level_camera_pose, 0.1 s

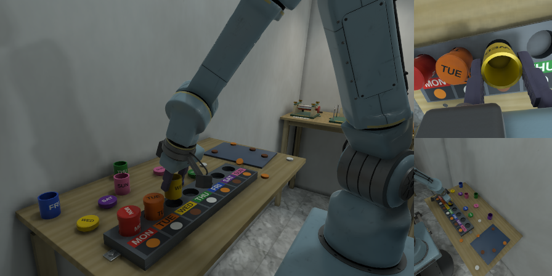R -81 264 521, -29 94 20, 57 0 82, 39. Base. Camera 343, 1 28 96, 100 -3 0
R480566380471594520557500582039 B500500500

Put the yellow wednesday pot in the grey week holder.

R480570380471594520557500582033
